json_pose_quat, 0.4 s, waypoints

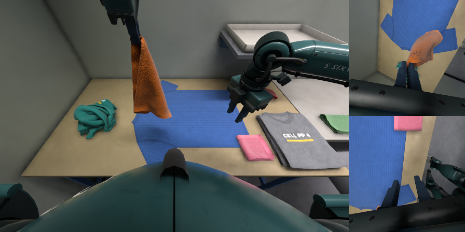R 386 -208 1099, 1 -1 -100, -94 -35 0, 34. L 470 99 1309, 41 6 -91, -91 1 -41, 4. Base. Head 0 50. Camera 107 0 1423, 64 0 -77, 0 -100 0
{"right": {"position": [0.386, -0.208, 1.099], "rotation": [0.002, 0.820, -0.572, 0.004], "gripper": 0.034}, "left": {"position": [0.470, 0.099, 1.309], "rotation": [0.169, -0.693, 0.689, -0.126], "gripper": 0.004}, "base": [0.000, 0.000, 0.000], "head": [-0.001, 0.872]}

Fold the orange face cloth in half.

{"right": {"position": [0.385, -0.208, 1.100]}, "left": {"position": [0.472, 0.103, 1.281], "rotation": [0.117, -0.705, 0.699, -0.022], "gripper": 0.000}}
